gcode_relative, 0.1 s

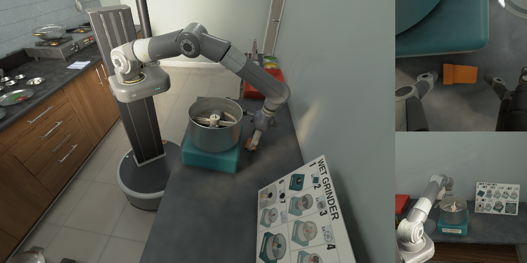R 584 403 41, -17 -13 -98, -62 79 0, 104, tips 0 -65 176, 30 125 156, 0 62 178, -30 123 158. Base. Camera 1068 -176 727, -66 36 -66, 50 86 -3

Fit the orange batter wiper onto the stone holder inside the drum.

G91 G1 X-0.1 Y-0.6 Z-5.4 A0.0 B0.0 C0.0 S104.1
